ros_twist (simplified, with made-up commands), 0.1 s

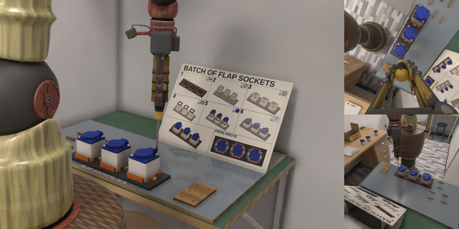R 557 120 255, 0 0 -100, 84 54 0, 31. Camera -309 -507 559, 79 53 -31, 57 -82 5

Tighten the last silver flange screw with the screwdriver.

twist: {linear: {x: -0.005, y: 0.005, z: 0.001}, angular: {x: 0.01, y: 0.01, z: 2.02}}
gripper: {position: 0.022}
